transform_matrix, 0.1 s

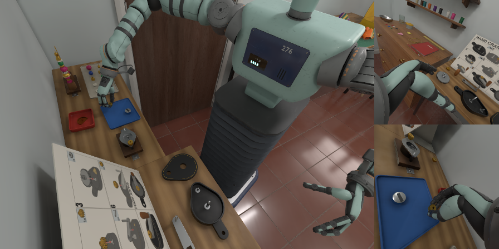R 481 -426 44, -1 -1 -100, 93 37 -1, 11, tips 13 27 105, 20 51 105, 6 50 105. L 339 322 154, 54 -71 -45, -72 -67 19, 81, tips 13 10 103, 18 -89 104, 3 -89 105. Base. Camera 682 184 601, -50 -42 -76, -71 70 8
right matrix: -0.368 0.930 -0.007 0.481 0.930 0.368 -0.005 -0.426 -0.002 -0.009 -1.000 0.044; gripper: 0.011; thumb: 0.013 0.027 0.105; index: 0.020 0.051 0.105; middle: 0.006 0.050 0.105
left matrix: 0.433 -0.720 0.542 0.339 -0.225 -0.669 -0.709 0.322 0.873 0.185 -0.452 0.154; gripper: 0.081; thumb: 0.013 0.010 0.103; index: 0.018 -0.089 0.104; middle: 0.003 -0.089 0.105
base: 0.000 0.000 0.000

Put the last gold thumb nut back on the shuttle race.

right matrix: -0.644 0.765 -0.006 0.484 0.765 0.644 -0.007 -0.417 -0.001 -0.009 -1.000 0.069; gripper: 0.000; thumb: 0.014 0.039 0.101; index: 0.019 0.047 0.104; middle: 0.005 0.044 0.103
left matrix: 0.434 -0.720 0.542 0.340 -0.224 -0.669 -0.709 0.322 0.873 0.186 -0.451 0.154
